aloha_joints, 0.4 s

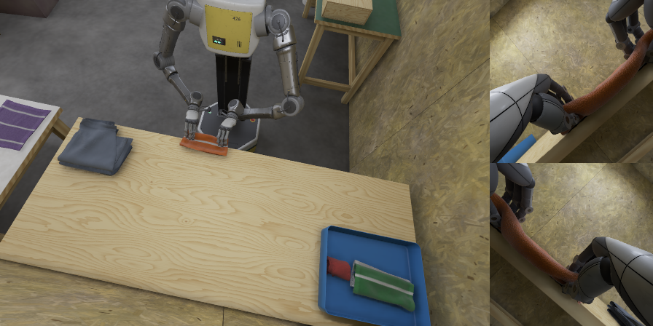R joints -3 29 -49 101 -82 -46 99, 514 -134 20, 77 -3 -64, 64 13 76, 4, tips 16 38 134, 25 57 136, 9 58 137, -12 53 132. L joints 40 31 -105 99 -52 -90 113, 520 40 18, 76 -2 -65, -63 18 -75, 3, tips 18 -49 133, 25 -73 134, 7 -63 140, -11 -61 131. Torso joints 772. Base. Camera 1153 183 1150, -43 0 -90, -15 99 8
[0.705, 0.545, -1.831, 1.722, -0.915, -1.567, 1.975, 0.03, 0.018, -0.049, 0.133, 0.025, -0.073, 0.134, 0.007, -0.063, 0.140, -0.011, -0.061, 0.131, -0.050, 0.509, -0.855, 1.755, -1.437, -0.800, 1.732, 0.04, 0.016, 0.038, 0.134, 0.025, 0.057, 0.136, 0.009, 0.058, 0.137, -0.012, 0.053, 0.132, 0.772, 0.000, 0.000, 0.000]

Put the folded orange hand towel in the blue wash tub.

[0.722, 0.568, -1.815, 1.792, -0.879, -1.562, 1.938, 0.00, 0.023, -0.088, 0.109, 0.023, -0.060, 0.130, 0.004, -0.037, 0.127, -0.011, -0.060, 0.131, -0.062, 0.503, -0.843, 1.829, -1.320, -0.794, 1.590, 0.00, 0.023, 0.084, 0.109, 0.019, 0.031, 0.122, 0.005, 0.040, 0.128, -0.011, 0.052, 0.131, 0.772, 0.000, 0.000, 0.000]
